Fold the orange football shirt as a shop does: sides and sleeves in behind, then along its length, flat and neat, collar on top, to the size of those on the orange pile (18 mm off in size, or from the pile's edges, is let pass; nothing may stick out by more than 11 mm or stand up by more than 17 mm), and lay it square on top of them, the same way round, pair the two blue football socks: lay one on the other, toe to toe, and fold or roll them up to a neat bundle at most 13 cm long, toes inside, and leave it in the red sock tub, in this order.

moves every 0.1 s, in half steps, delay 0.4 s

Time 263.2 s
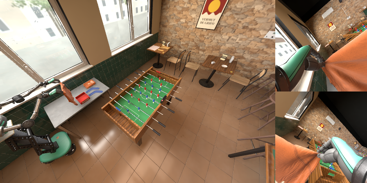C548 R209738471547576544556436552000t516541624i523553627m503548626r487547621l472549609e163750358 L148750544547577544444564448000t515462626i522448626m509447626r487453621l472451609e053744450

hold
hold
hold
hold
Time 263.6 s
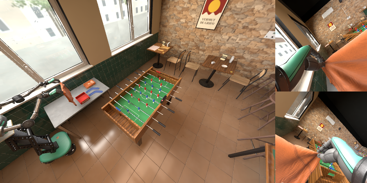C548 R209738471547577544556436552000t516541624i523553627m503548626r487547621l472549609e163750358 L148750544547577544444564448000t515462626i522448626m509447626r487453621l472451609e053744450

hold
hold
hold
hold
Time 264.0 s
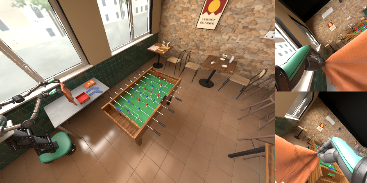C548 R209738471547577544556436552000t516541624i523553627m503548626r487547621l472549609e163750358 L148750544547577544444564448000t515462626i522448626m509447626r487453621l472451609e053744450

hold
hold
hold
hold
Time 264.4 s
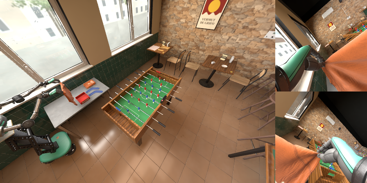C548 R209738471547577544556436552000t516541624i523553627m503548626r487547621l472549609e163750358 L148750544547577544444564448000t515462626i522448626m509447626r487453621l472451609e053744450

hold
R496504496e504502494 L496504496
R490510493500502500500e504506492 L492510492
R489514489 L489512489498500502500
R489514489500500502500 L487514487
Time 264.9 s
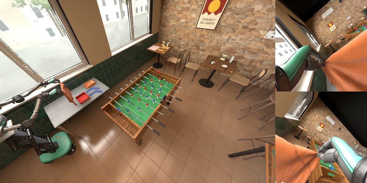C548 R209738471547577544556436552000t516541624i523553627m503548626r487547621l472549609e163750358 L148750544547577544444564448000t515462626i522448626m509447626r487453621l472451609e053744450

R487514489498500502500 L487514487
R485518487 L487520487
R483518487 L485520487498502502500
R483520485498500502500 L483520485
